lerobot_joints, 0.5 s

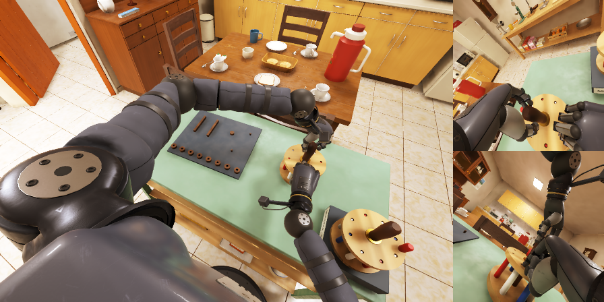R joints 18 9 -59 89 -61 -39 82, 551 81 93, 70 24 -67, 63 22 74, 0, tips 21 44 80, 17 48 125, 6 44 75, -10 40 66, -23 39 60. L joints 72 33 -84 88 61 -52 24, 612 77 160, -1 0 -100, -81 58 1, 36, tips 15 -21 125, 24 -72 125, 6 -72 125, -10 -40 66, -21 -39 59. Torso joints 830. Base. Head 39 52. Camera 108 47 674, 47 38 -79, 63 -78 0
{"right_j1.pos": 17.8, "right_j2.pos": 9.1, "right_j3.pos": -58.8, "right_j4.pos": 89.2, "right_j5.pos": -60.7, "right_j6.pos": -38.8, "right_j7.pos": 81.9, "right_grip.pos": 0, "right_thumb_x.pos": 21.2, "right_thumb_y.pos": 44.1, "right_thumb_z.pos": 80.2, "right_index_x.pos": 17.1, "right_index_y.pos": 48.3, "right_index_z.pos": 124.7, "right_middle_x.pos": 6.2, "right_middle_y.pos": 43.6, "right_middle_z.pos": 74.7, "right_ring_x.pos": -10.1, "right_ring_y.pos": 40.2, "right_ring_z.pos": 66.4, "right_little_x.pos": -22.6, "right_little_y.pos": 39.2, "right_little_z.pos": 59.8, "left_j1.pos": 72.0, "left_j2.pos": 33.4, "left_j3.pos": -83.8, "left_j4.pos": 88.2, "left_j5.pos": 61.1, "left_j6.pos": -51.6, "left_j7.pos": 24.3, "left_grip.pos": 38, "left_thumb_x.pos": 15.3, "left_thumb_y.pos": -21.2, "left_thumb_z.pos": 124.6, "left_index_x.pos": 23.9, "left_index_y.pos": -72.0, "left_index_z.pos": 125.0, "left_middle_x.pos": 6.3, "left_middle_y.pos": -72.4, "left_middle_z.pos": 125.1, "left_ring_x.pos": -9.7, "left_ring_y.pos": -40.1, "left_ring_z.pos": 65.6, "left_little_x.pos": -21.2, "left_little_y.pos": -39.2, "left_little_z.pos": 59.2, "t1.pos": 829.9, "forward.pos": 0.0, "left.pos": 0.0, "turn_left.pos": 0.0, "pan.pos": 38.8, "tilt.pos": 52.4}

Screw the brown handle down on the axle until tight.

{"right_j1.pos": 17.9, "right_j2.pos": 9.1, "right_j3.pos": -58.8, "right_j4.pos": 89.3, "right_j5.pos": -60.5, "right_j6.pos": -38.9, "right_j7.pos": 81.7, "right_grip.pos": 0, "right_thumb_x.pos": 20.9, "right_thumb_y.pos": 43.8, "right_thumb_z.pos": 80.4, "right_index_x.pos": 16.2, "right_index_y.pos": 47.4, "right_index_z.pos": 124.4, "right_middle_x.pos": 6.4, "right_middle_y.pos": 43.0, "right_middle_z.pos": 74.8, "right_ring_x.pos": -10.2, "right_ring_y.pos": 40.6, "right_ring_z.pos": 66.9, "right_little_x.pos": -22.3, "right_little_y.pos": 38.3, "right_little_z.pos": 60.5, "left_j1.pos": 69.3, "left_j2.pos": 21.5, "left_j3.pos": -81.3, "left_j4.pos": 88.5, "left_j5.pos": 34.0, "left_j6.pos": -87.9, "left_j7.pos": 86.9, "left_grip.pos": 37, "left_thumb_x.pos": 15.4, "left_thumb_y.pos": -20.6, "left_thumb_z.pos": 124.6, "left_index_x.pos": 23.9, "left_index_y.pos": -72.0, "left_index_z.pos": 125.0, "left_middle_x.pos": 6.3, "left_middle_y.pos": -72.8, "left_middle_z.pos": 125.1, "left_ring_x.pos": -9.7, "left_ring_y.pos": -39.9, "left_ring_z.pos": 65.7, "left_little_x.pos": -21.6, "left_little_y.pos": -38.9, "left_little_z.pos": 58.4, "t1.pos": 828.8, "forward.pos": 0.1, "left.pos": 0.0, "turn_left.pos": 0.0, "pan.pos": 38.8, "tilt.pos": 52.4}
